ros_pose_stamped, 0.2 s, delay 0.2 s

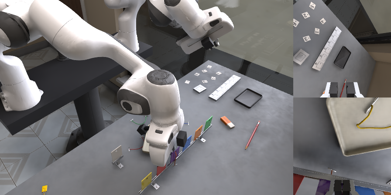R 818 -191 858, 17 5 -98, -29 96 0, 1. L 716 203 1048, 33 61 -73, 68 39 63, 12. Camera 1052 -575 1458, -51 57 -65, 75 66 0
right_pose: {position: {x: 0.8183, y: -0.1914, z: 0.8581}, orientation: {x: -0.145, y: 0.986, z: 0.014, w: 0.086}}
right_gripper: {position: 0.0012}
left_pose: {position: {x: 0.7156, y: 0.2035, z: 1.0480}, orientation: {x: 0.412, y: 0.833, z: 0.370, w: 0.012}}
left_gripper: {position: 0.0118}

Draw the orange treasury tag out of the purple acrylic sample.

right_pose: {position: {x: 0.8120, y: -0.1952, z: 0.8668}, orientation: {x: -0.095, y: 0.994, z: 0.011, w: 0.051}}
right_gripper: {position: 0.0000}
left_pose: {position: {x: 0.7157, y: 0.2034, z: 1.0480}, orientation: {x: 0.412, y: 0.833, z: 0.370, w: 0.012}}
